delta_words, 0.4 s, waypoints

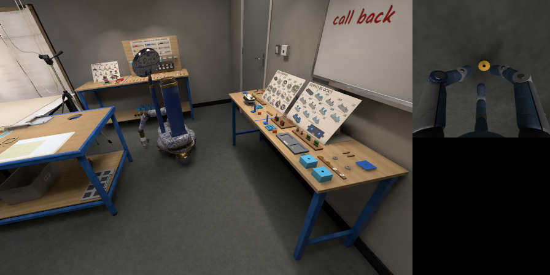R -1003 1353 2079, -1 100 0, -72 -1 -70, 38, tips 0 -27 146, 24 14 147, -24 13 147. Base. Camera 1392, -5 53 85, 100 9 0

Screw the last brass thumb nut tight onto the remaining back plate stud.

R right 5 down 1 near 3 tipaway 0 open 1t500500500i501500499m500500500 B500500500
